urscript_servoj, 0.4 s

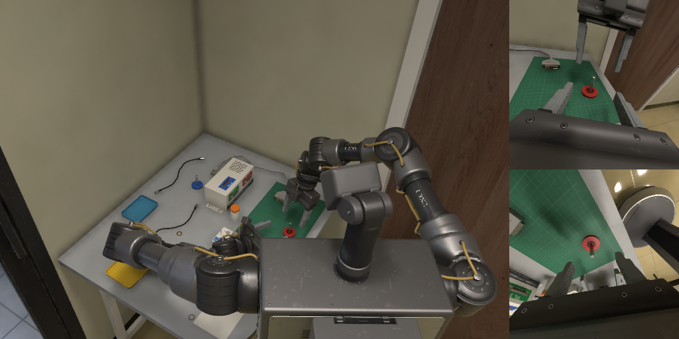R joints 105 -7 -129 72 -41 37 -129, 544 46 88, -18 22 -96, -78 -62 1, 75. L joints 60 49 -114 118 31 -15 -127, 496 108 61, 60 -76 -23, -79 -62 0, 75. Torso joints 681. Base. Camera -477 209 1200, 75 -2 -66, -1 -100 2
servoj([1.8277, -0.1241, -2.2433, 1.2556, -0.7181, 0.6462, -2.2497]) # right
rq_move(81) # right
servoj([1.0495, 0.8615, -1.9922, 2.0635, 0.5348, -0.2627, -2.2079]) # left
rq_move(81) # left
set_torso([0.681])
set_base([0.000, 0.000, 0.0000])

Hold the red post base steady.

servoj([1.8049, -0.1296, -2.2545, 1.2435, -0.7087, 0.6315, -2.2575]) # right
servoj([1.0401, 0.8593, -1.9928, 2.0529, 0.5401, -0.2551, -2.2113]) # left
set_base([0.000, 0.000, -0.0001])
